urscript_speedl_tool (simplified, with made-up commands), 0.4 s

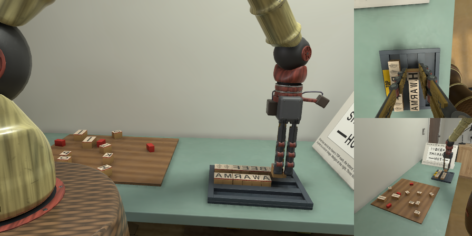R 269 309 752, -1 100 0, -13 -1 -99, 33. Base. Camera 386, 0 25 97, 100 0 0

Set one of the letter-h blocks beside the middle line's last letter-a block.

speedl(in_tool([0.000, 0.002, 0.013, 0.00, 0.00, -0.02]), a=5)
rq_move(209)
set_base([0.000, 0.000, 0.000])
